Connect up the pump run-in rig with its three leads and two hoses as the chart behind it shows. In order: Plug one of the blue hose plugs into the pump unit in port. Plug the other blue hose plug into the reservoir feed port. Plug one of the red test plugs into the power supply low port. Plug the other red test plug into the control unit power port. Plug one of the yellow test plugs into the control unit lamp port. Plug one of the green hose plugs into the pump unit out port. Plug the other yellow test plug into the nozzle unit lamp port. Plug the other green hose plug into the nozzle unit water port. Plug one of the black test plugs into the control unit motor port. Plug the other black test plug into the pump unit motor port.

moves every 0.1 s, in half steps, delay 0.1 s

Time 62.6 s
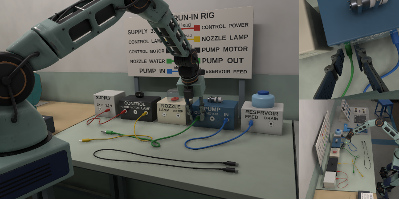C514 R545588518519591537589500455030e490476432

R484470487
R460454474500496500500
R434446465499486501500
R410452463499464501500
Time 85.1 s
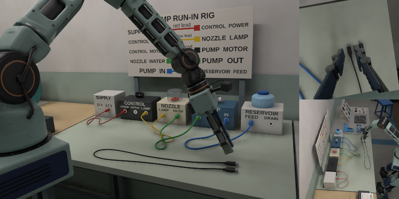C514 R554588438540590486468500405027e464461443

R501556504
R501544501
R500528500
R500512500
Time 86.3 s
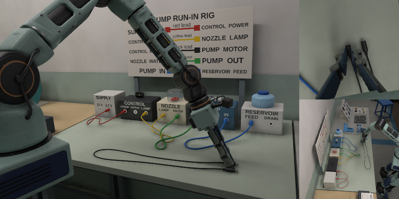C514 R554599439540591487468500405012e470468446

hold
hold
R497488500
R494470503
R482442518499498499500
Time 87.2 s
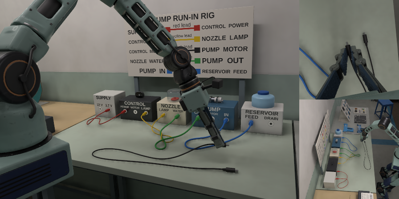C514 R546584446541591490476500403011e458457444

R404466588499454501500
R402480589499452501500
R399486589499452501500
R399492589500452503500
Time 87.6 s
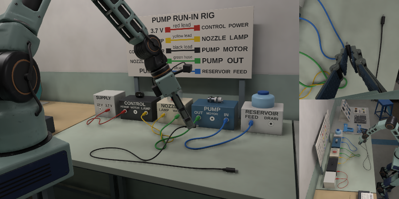C514 R525575465543590504509500400011e442447439

R399498589501450501500
R399504592501450501500
R399506592500452503500
R401510593500452503500
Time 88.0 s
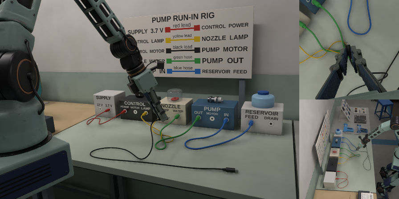C514 R503575484538590519545500411011e433444436

R402514595501450501500
R404518596501450501500
R408520595501452501500
R412526599501456501500
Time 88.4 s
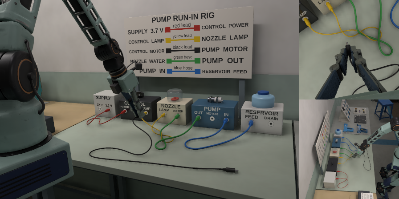C514 R482577504529591531574499432011e432445438

R419530597501464501500
R433530586501476501500
R450528569501488501500
R467520547
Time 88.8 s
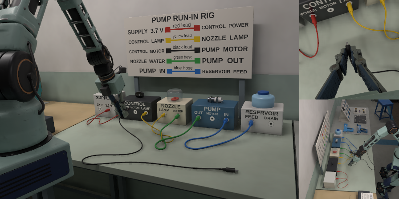C514 R465583525520591537589499454011e431452447

R482514530
R493506513
hold
hold
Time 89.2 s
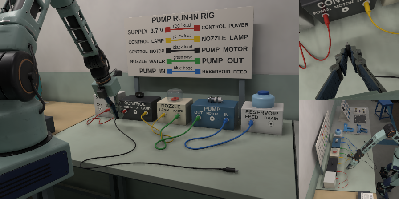C514 R460586532519591538590500456011e429456452

hold
hold
R516502518
R531506537
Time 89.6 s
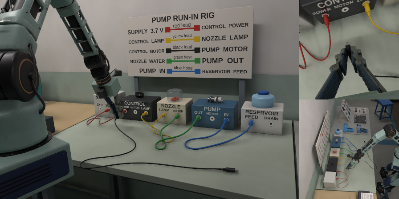C514 R460586532518591538590500456011e429456452

R541510550497500500500
R545510554
R540508551
R531504540
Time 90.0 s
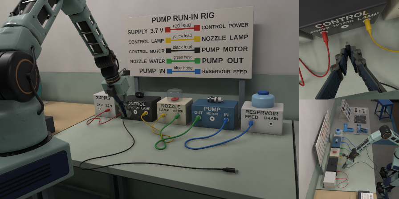C514 R469588543519591536590500455011e435463457

R518500530
R511500523500502500500
R508500517
R507500516
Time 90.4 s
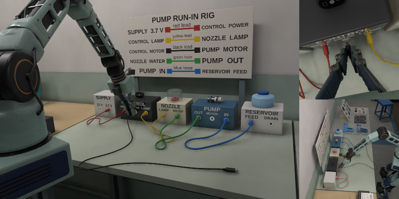C514 R473589549519591536589500455011e439468460

R508500517
R510498518
R513498521
R514498525
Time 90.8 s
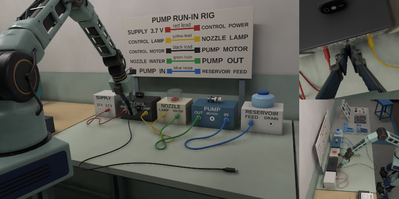C514 R474589552518592535589500455011e440470462

R514498525
hold
hold
R506498508
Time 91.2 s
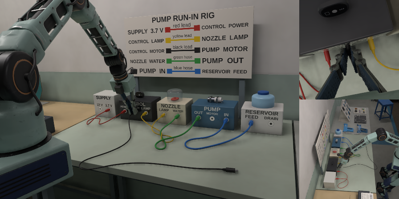C514 R474589553518592534589500455011e441472463

R501498499
R501498499
R501498499
hold
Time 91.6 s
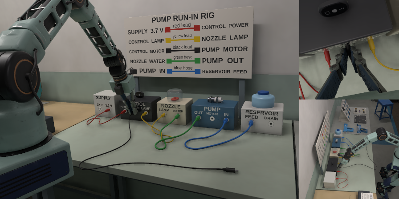C514 R474589553518591536589500455011e440470462

hold
R501498499500500500515
hold
hold
hold
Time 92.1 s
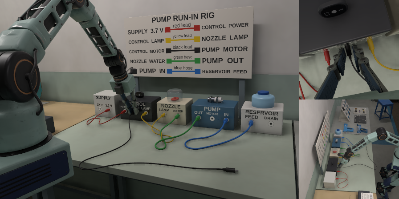C514 R475588552518591536589500455026e440470462

hold
hold
R500494497
R497482492
R501466473
